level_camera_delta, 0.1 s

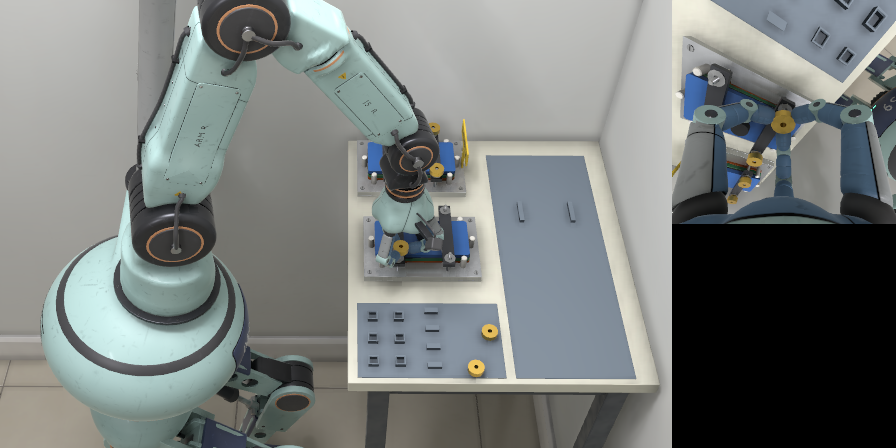R 98 1146 905, 0 100 0, -100 0 4, 21, tips 0 -20 132, 16 8 132, -15 8 132. Base. Camera 1209, 0 77 64, 100 1 0

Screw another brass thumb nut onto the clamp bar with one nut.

R500500500500500500485t500504498i494497497m504498498 B500500500
